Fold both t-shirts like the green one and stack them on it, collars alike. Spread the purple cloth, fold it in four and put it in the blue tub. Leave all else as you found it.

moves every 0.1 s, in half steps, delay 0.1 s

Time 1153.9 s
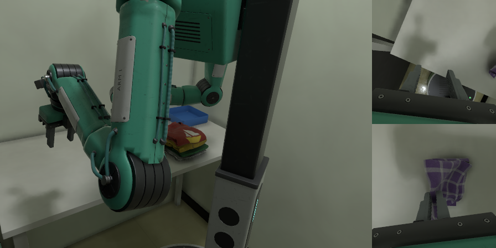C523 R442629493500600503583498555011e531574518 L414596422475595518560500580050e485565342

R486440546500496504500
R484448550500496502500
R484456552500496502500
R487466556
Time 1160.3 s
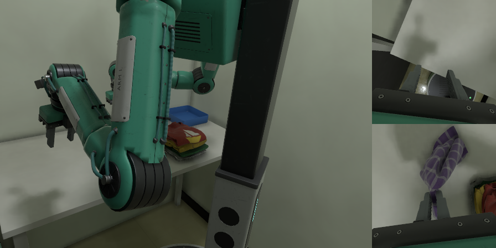C523 R436614522505600508578491562011e525566539 L414596423475595518560500580050e485565342

R487540457505500493500
R487542459505500493500
R485542462505500493500
R481540464505500493500
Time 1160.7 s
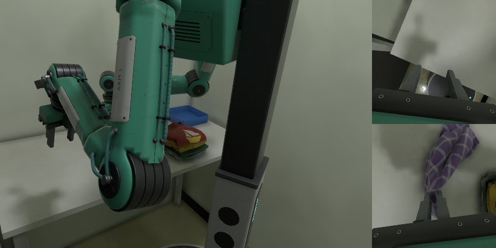C523 R432624513512599512577484561011e516568529 L414596422475595518560500580050e485565342

R479540464505500493500
R479540464505500493500
R479540464505500493500
R478540468505500493500
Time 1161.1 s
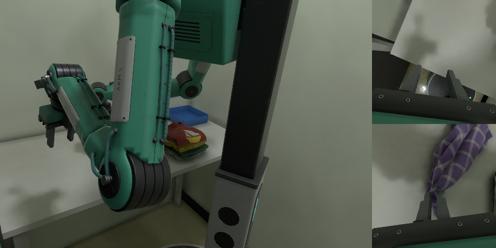C523 R427633505517597516576477560011e507568521 L414596422475595518560500580050e485565342

R476540469505500493500
R474538471505500495500
R474536473503500496500
R475534475502500498500
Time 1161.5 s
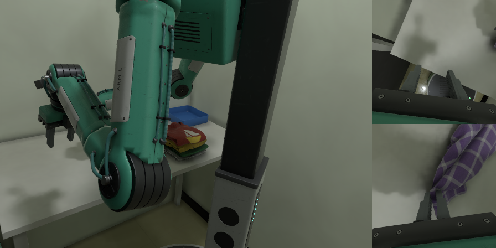C523 R421642498522596520575470559011e496566512 L414596422475595518560500580050e485565342

R479526480502500498500
R486518488
R495508495
hold
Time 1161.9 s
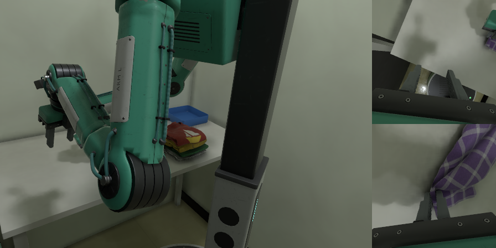C523 R417647495523595520575469559011e490563507 L414596422475595518560500580050e485565342

R502498502
hold
R502498500
R502498500500500500514
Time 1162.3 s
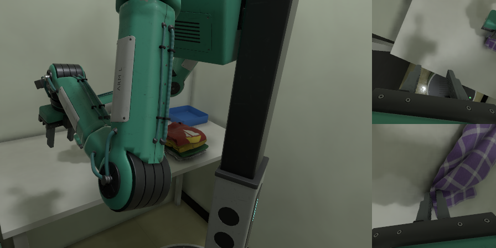C523 R417647495523595520575469559011e490563507 L414596422475595518560500580050e485565342

R498498496497500504500
R491494495493500511524e508504513
R485486494488498516500
R483476492484494520500
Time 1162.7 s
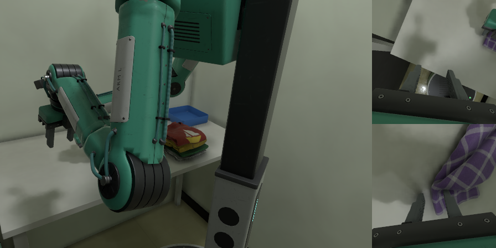C523 R415645494517597516576477561037e492564509 L414596422475595518560500580050e485565342

R488464499484488520500
R493454509486482516500
R496446521488476514500
R499444526489472511500
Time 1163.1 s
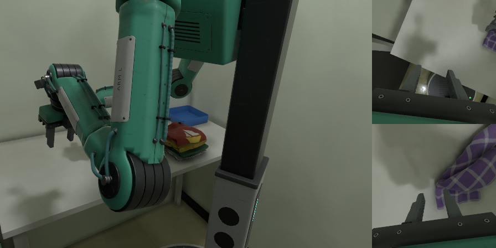C523 R413638495504600507571492570037e498566515 L414596422475595518560500580050e485565342

R500448532493468509500
R500452534495466507500
R502460536496468502500
R505466538498470500500
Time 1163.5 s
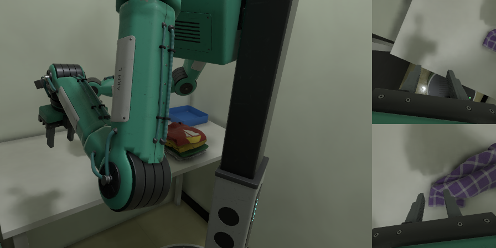C523 R412626502497600502550500587037e504565528 L414596422475595518560500580050e485565342

R507470541500470502500
R508470545500470502500e506482552
R512472551500470500500
R515472555500470500500
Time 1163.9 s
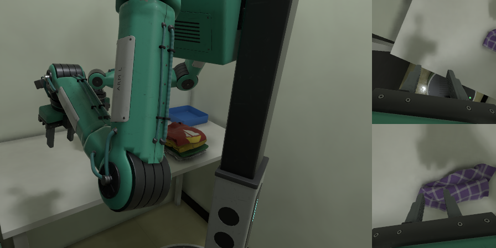C523 R414620512496600501529500596037e506562538 L414596422475595518560500580050e485565342

R515474559500470502500
R518478560500470502500
R522482564500470500500
R522482566500470500500
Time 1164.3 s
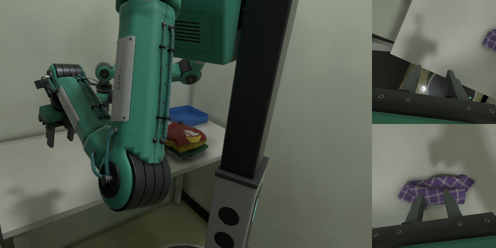C523 R417616524495600501509500600037e509559547 L414596422475595518560500580050e485565342

R522486566500470500500
R522490564500472500500
R519494552500478500500
R515496536500484500500
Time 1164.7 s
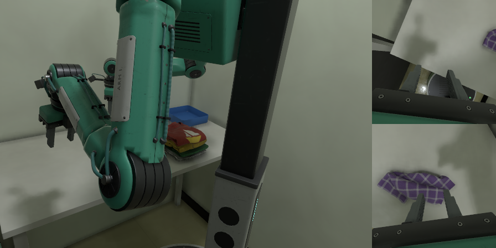C523 R421613539495600499486500599037e516553559 L414596423475595518560500580050e485565342

R510498519
R505498505
hold
hold
B500501496
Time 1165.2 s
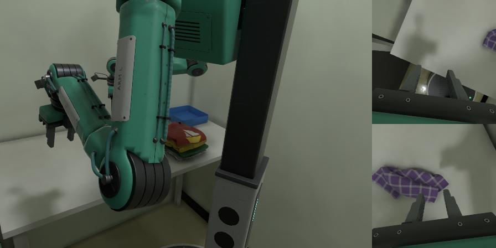C523 R423613541495600499482500598037e517552560 L414596423475595518560500580050e485565342

B500502485
B500505469
B499508453
B499510441
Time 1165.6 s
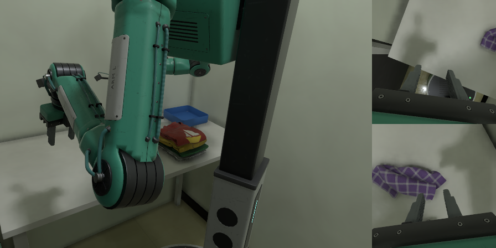C523 R427613545495600500487500599037e522552560 L413596427476595520564500577050e480565343

R502498498 B499510434
B500511431
B500511433
B500510438
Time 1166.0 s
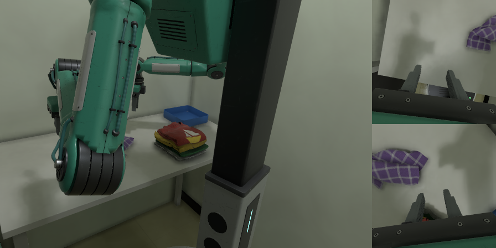C523 R451613559495600501509500600037e549552552 L412596447481595524579500561050e457565352

B499508449
B499506462
B500503478
hold
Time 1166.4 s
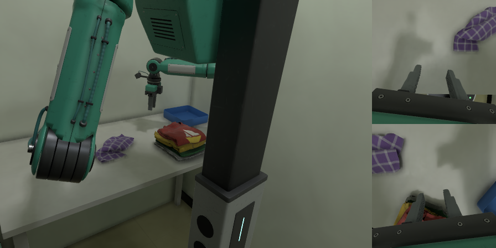C523 R466613565495600501522500598037e561552546 L413596459484595526586500551050e448565357

hold
hold
hold
hold
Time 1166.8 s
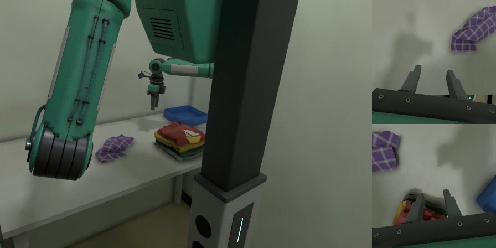C523 R468613566495600501523500597037e562552546 L413596460485595527587500549050e446565358

R500498504 L505506511498498500500
R501498510500498500500 L510514529498496498496
R500500516500496500500 L516522544496494497500
R500500520500496500500 L521528556494492497500
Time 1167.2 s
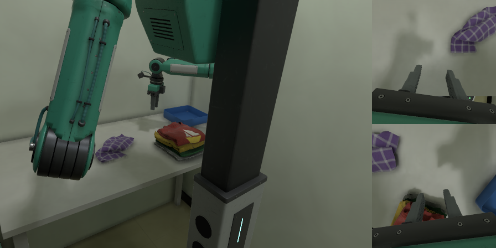C523 R468613567495600501522500597037e562551546 L414597463485595526586500551046e447567362

R498498520500496502500 L524530564494492497500
R501496522500496502500 L526532567493492495495
R500498520500494500500 L526534567493492495500
R500498518500494500500 L527534569496492497500
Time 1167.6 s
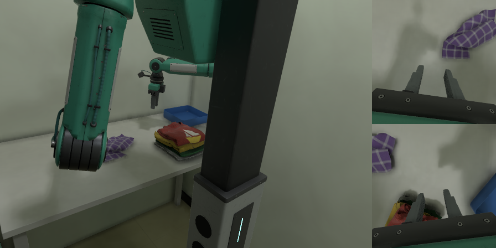C523 R468613572495600501519500598037e561550548 L419604477486597520583500556041e449573378

R498498516500496500500 L527534569496494497500
R498498516500496500500 L527532569496494497500
R498498514 L527532569496496497500
R499498512500498500500 L528530563498496496497
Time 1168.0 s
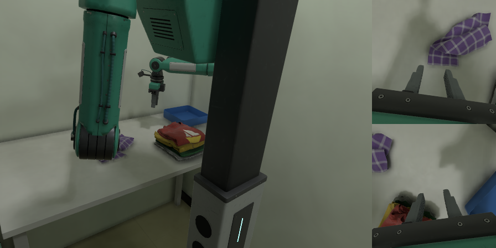C523 R467613576495600501516500599037e560549549 L424612492488598515580501560041e453575395

R501498506 L517518538e487498538
L507504511500500498500e459496509
Le449494496
R498496500502498500500 L506508515500500498500
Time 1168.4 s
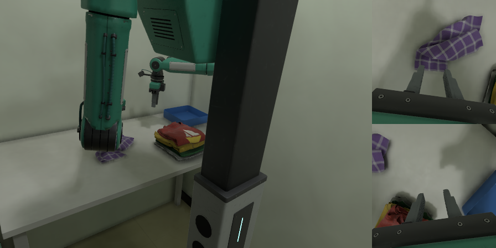C523 R467613578495600500515500599037e559548550 L428617502490599513579500561038e448575403

R499498506 L520524546498498498500e496496553
R499498510500498500500 L531530571496498497500
R499500512 L534528578496500497500
R499498510500498500500 L536526578498500496500
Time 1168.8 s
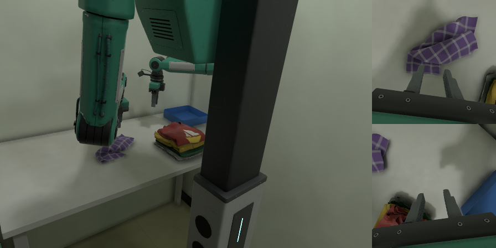C523 R467613579495600501513500599037e558548550 L431621510491599511578500562038e448574413

R499496506 L536524578498500496500
R498496502500498500500 L535526574498502498500
R498498502 L533528569498502498500
R498498502 L529534555e500476566
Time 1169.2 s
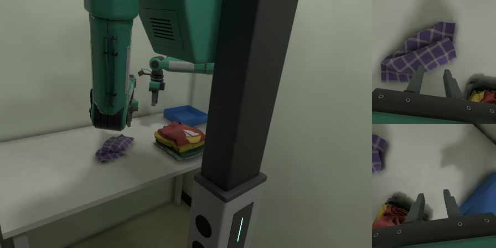C523 R467613582495600500512500599037e557547551 L440628530494600507579500562038e452569435

L521538538e486478548
L512540519e486484532
L507538507e487488524
L504524501e490492515
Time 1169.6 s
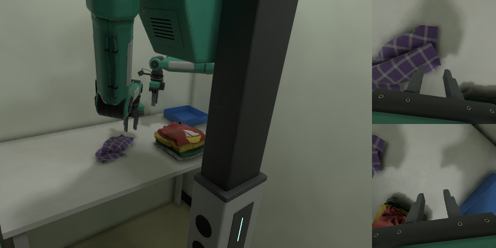C523 R466613582495600500512500599037e557547551 L444636537494600507579501562038e450566441

L500508498
L500500498
hold
hold
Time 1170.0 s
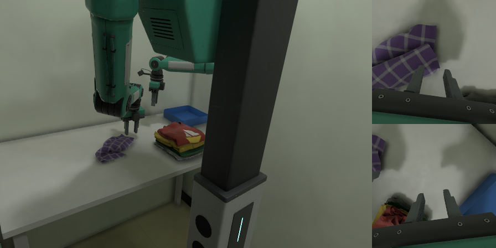C523 R466613582495600500512500599037e557547551 L444639538494600507579500562038e449565443

hold
hold
L498498496
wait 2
L504504498500500500503
L506512497500500498504
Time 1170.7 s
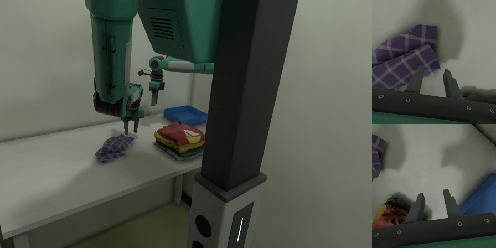C523 R466613582495600500512500599037e557547551 L444639538494600507579500562038e449565443

L508518499
L508518499e492492513
L508516499e488492514
L504514498e490494513
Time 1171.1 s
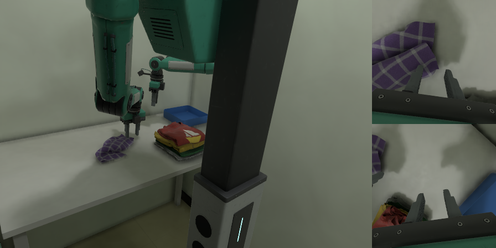C523 R466613582495600500512500599037e557547551 L445644538495600507579500562042e448564444

L504510498500500500503
L500502498500500500503
hold
hold
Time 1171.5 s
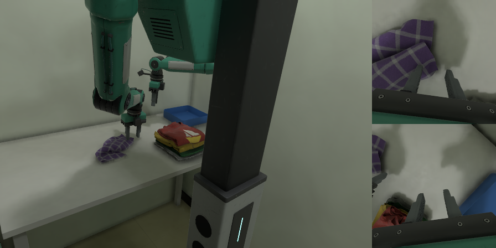C523 R466613582495600500512500599037e557547551 L446646538495600507579500562045e448564445

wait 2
L500500496
L500502496
L500504498
L500504498
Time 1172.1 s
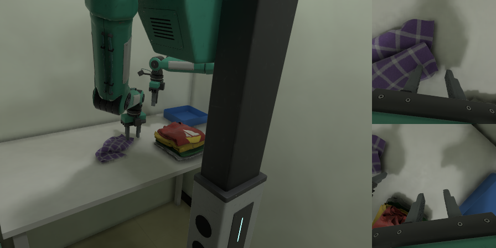C523 R466613582495600500512500599037e557547551 L446646538495600507579500562045e448564445

L500504498
L500504498
L500504498
L500504498
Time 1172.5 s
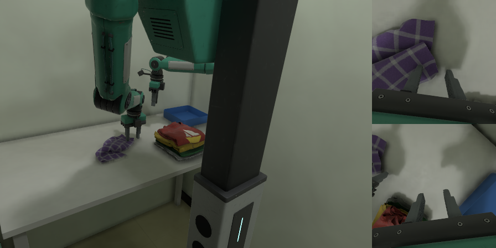C523 R466613582495600500512500599037e557547551 L446648538495600507579500562045e448564446

L500502498
L500502498
L500504498
L500504498
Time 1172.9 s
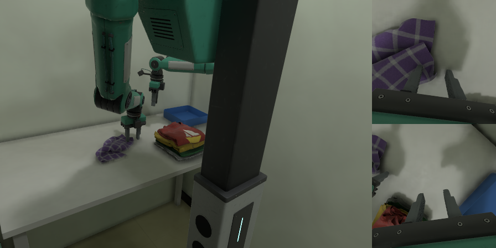C523 R466613582495600500512500599037e557547551 L446649538495600507579500562045e448563446

L500504498
L500504498500500500494
L498500496
L495498495500500500493
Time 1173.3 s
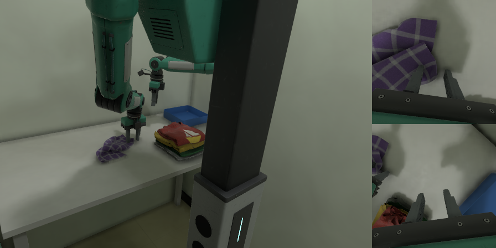C523 R466613582495600500512500599037e557547551 L446650539495600507579500562039e449563447

L495500493
L495502495500500500495
L495504495
L495504495500500500495
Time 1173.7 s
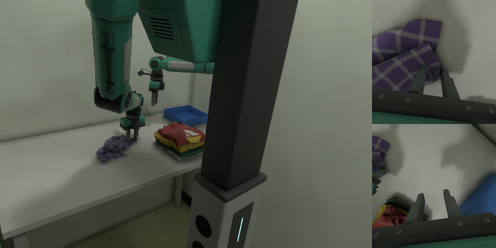C523 R466613582495600500512500599037e557547551 L445651538495600506579500562028e448563447

L495506495
L495506495500500500495
L495504493
L495504491502500500495
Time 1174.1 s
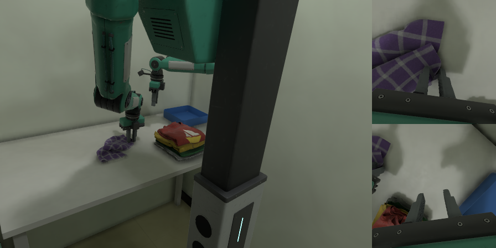C523 R467613582495600500512500599037e557547551 L444651538495600506579500562018e448563447

R500498498 L495504491
L495504491500498500494
L493504489500498500494
L491504489500500500495
